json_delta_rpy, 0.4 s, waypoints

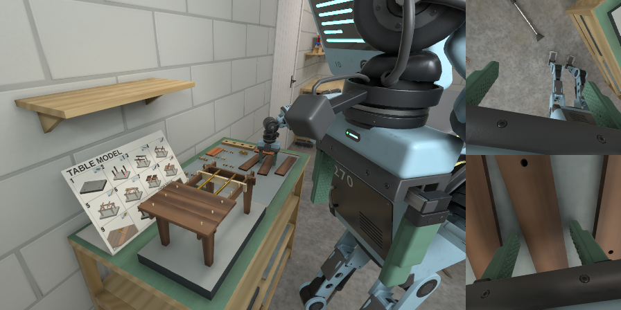R 123 -599 30, 0 0 -100, -84 55 0, 65. L 400 318 440, 0 0 -100, 0 -100 0, 110. Base. Camera 573 490 621, -21 -88 -43, -97 22 1

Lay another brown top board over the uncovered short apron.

{"right": {"position": {"x": 0.7, "y": 0.1, "z": -5.6}, "rotation": {"roll": -0.1, "pitch": 0.2, "yaw": -0.2}}, "left": {"position": {"x": 0.2, "y": -0.1, "z": -0.1}}}
